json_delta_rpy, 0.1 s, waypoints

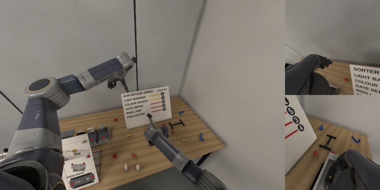R 573 -4 81, 34 21 -92, 49 -87 -2, 22, tips 14 21 124, 15 71 125, 7 45 63, -10 42 56, -22 42 51. L 636 286 383, 13 -8 -99, -36 -93 3, 96, tips 15 12 123, 21 -106 124, 4 -106 125, -13 -107 122, -28 -104 102. Base. Camera 119 21 756, 77 18 -61, 22 -98 0

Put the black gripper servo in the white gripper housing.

{"right": {"position": {"x": 0.2, "y": 0.1, "z": -1.5}, "rotation": {"roll": 0.1, "pitch": 0.2, "yaw": 0.0}, "grip": 0.06, "thumb": {"thumb_x": 0.9, "thumb_y": 7.1, "thumb_z": -1.3}, "index": {"index_x": 1.0, "index_y": -7.1, "index_z": -1.3}, "middle": {"middle_x": 0.0, "middle_y": -1.2, "middle_z": 0.4}, "ring": {"ring_x": 0.5, "ring_y": -1.2, "ring_z": 1.3}, "little": {"little_x": 0.4, "little_y": 0.0, "little_z": -0.1}}, "left": {"position": {"x": 0.0, "y": -0.3, "z": 0.1}}, "base": {"forward": 0.1, "left": 0.1, "turn_left": 0.0}}
